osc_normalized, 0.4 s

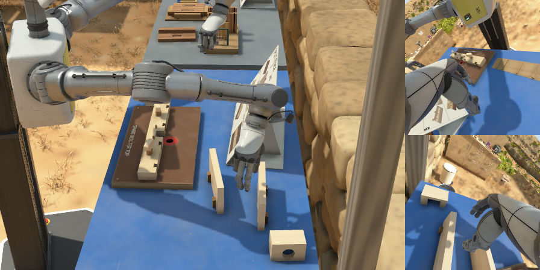R 617 -545 930, -1 1 -100, -63 -78 0, 71, tips 11 7 134, 25 94 135, 7 95 135, -11 43 71. L 663 240 973, 0 0 -100, 70 71 0, 19, tips 16 -25 122, 17 -76 124, 7 -47 80, -11 -44 71. Camera 227 -1806 1923, 16 82 -54, 98 -20 -1

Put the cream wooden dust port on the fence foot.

[0.191, -0.557, -0.001, -0.002, 0.000, 0.404, -0.37, 0.000, 0.000, 0.000, 0.000, 0.000, 0.000, 0.000, 0.000, 0.000, 0.000, 0.000, 0.000, 0.000, 0.000, 0.000, 0.000, 0.000, 0.000, 0.62, 0.000, 0.000, 0.000, 0.000, 0.000, 0.000, 0.000, 0.000, 0.000, 0.000, 0.000, 0.000]
